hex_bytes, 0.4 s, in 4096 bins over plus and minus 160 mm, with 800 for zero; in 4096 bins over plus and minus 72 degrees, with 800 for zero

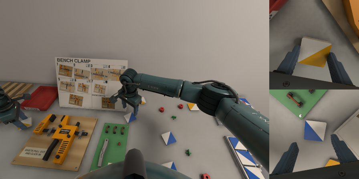R -25 489 378, -1 100 0, -77 -1 64, 66. L -579 534 329, 0 100 -1, 53 -1 -85, 55. Base. Head 0 42. Camera 573, 0 67 74, 100 0 0

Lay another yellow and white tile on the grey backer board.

7F380F8A28038093F867680080080080080080096F800800800800800
